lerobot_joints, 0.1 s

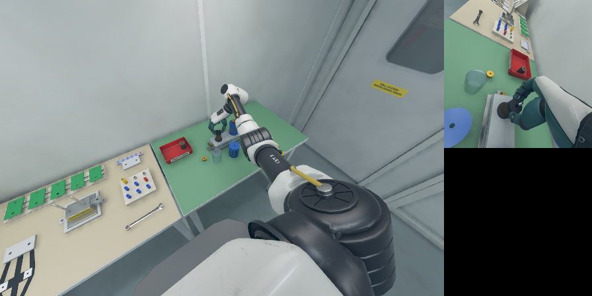R joints 51 25 47 53 -93 -79, 571 -374 117, 0 0 -100, 41 91 0, 26, tips 15 27 124, 23 68 125, 6 68 125, -10 43 56, -22 42 51. Torso joints 453. Base. Head -34 50. Camera 57 -49 701, 53 -36 -77, -56 -83 0
{"j1.pos": 50.8, "j2.pos": 25.3, "j3.pos": 46.6, "j4.pos": 52.5, "j5.pos": -93.5, "j6.pos": -78.9, "grip.pos": 27, "thumb_x.pos": 15.0, "thumb_y.pos": 26.5, "thumb_z.pos": 124.3, "index_x.pos": 23.2, "index_y.pos": 67.8, "index_z.pos": 125.3, "middle_x.pos": 6.2, "middle_y.pos": 67.6, "middle_z.pos": 125.3, "ring_x.pos": -9.8, "ring_y.pos": 42.8, "ring_z.pos": 56.1, "little_x.pos": -22.1, "little_y.pos": 41.8, "little_z.pos": 51.1, "t1.pos": 452.7, "forward.pos": 0.0, "left.pos": 0.0, "turn_left.pos": 0.0, "pan.pos": -34.2, "tilt.pos": 50.1}

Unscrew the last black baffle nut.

{"j1.pos": 48.9, "j2.pos": 25.5, "j3.pos": 49.9, "j4.pos": 53.0, "j5.pos": -92.7, "j6.pos": -75.2, "grip.pos": 26, "thumb_x.pos": 15.5, "thumb_y.pos": 25.4, "thumb_z.pos": 124.3, "index_x.pos": 23.3, "index_y.pos": 68.3, "index_z.pos": 125.3, "middle_x.pos": 6.1, "middle_y.pos": 68.1, "middle_z.pos": 125.3, "ring_x.pos": -10.8, "ring_y.pos": 42.6, "ring_z.pos": 55.5, "little_x.pos": -21.4, "little_y.pos": 41.0, "little_z.pos": 51.4, "t1.pos": 452.7, "forward.pos": 0.0, "left.pos": 0.0, "turn_left.pos": 0.0, "pan.pos": -34.2, "tilt.pos": 50.1}
